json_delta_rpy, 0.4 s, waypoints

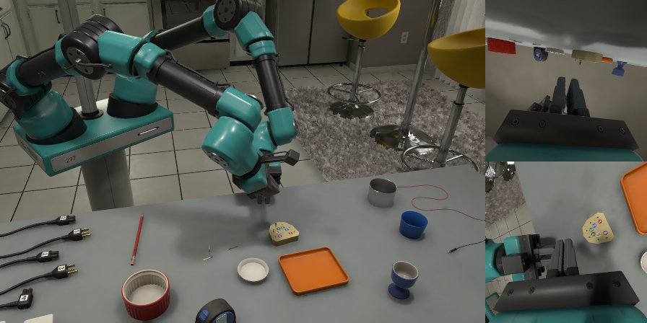R 811 52 909, 14 57 -81, 74 -60 -30, 1. L 781 65 865, 71 -62 -33, 66 75 1, 8. Camera 1306 -515 1451, -61 59 -53, 69 72 1

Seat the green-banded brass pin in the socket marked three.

{"right": {"position": {"x": 21.8, "y": 8.7, "z": -8.6}, "rotation": {"roll": -6.0, "pitch": -5.9, "yaw": 0.3}, "grip": 0.00}, "left": {"position": {"x": -35.1, "y": 16.1, "z": 15.1}, "rotation": {"roll": 8.0, "pitch": -5.3, "yaw": -8.6}, "grip": 0.13}}
